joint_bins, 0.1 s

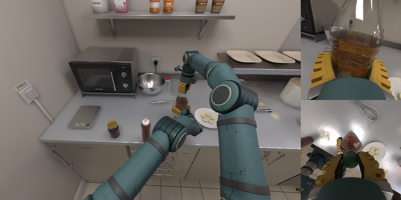R joints -3 55 6 46 -26 82 145, 714 -178 271, 1 0 -100, 72 -69 1, 31. L joints -41 89 -11 61 -116 67 -41, 713 -177 123, 96 27 -7, 27 -96 0, 73. Torso joints 188. Camera 93 3 714, 76 3 -65, 4 -100 0

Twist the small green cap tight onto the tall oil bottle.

127 128 125 128 131 127 143 49 128 128 128 128 128 128 128 161 128
